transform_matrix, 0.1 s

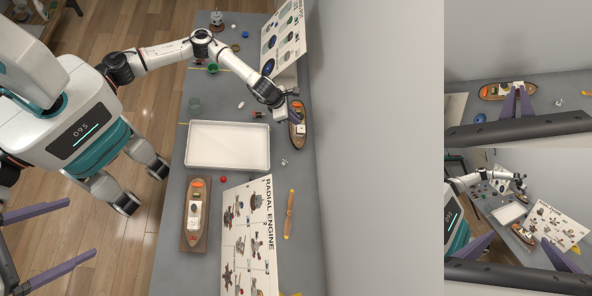R 409 -167 433, 20 73 -65, 97 -24 2, 128. L 634 571 143, 51 37 -78, 59 -80 0, 11. Base. Camera 696 -9 1004, -24 32 -92, 79 61 1
right matrix: 0.139 0.971 0.196 0.409 0.639 -0.240 0.731 -0.167 0.757 0.023 -0.653 0.433; gripper: 0.128
left matrix: 0.623 0.594 0.509 0.634 0.462 -0.805 0.374 0.571 0.631 0.002 -0.775 0.143; gripper: 0.011
base: 0.000 0.000 0.000

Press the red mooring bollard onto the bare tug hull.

right matrix: 0.139 0.971 0.195 0.409 0.638 -0.239 0.732 -0.167 0.757 0.022 -0.653 0.433
left matrix: 0.630 0.565 0.533 0.682 0.431 -0.825 0.366 0.561 0.646 -0.001 -0.763 0.129; gripper: 0.000
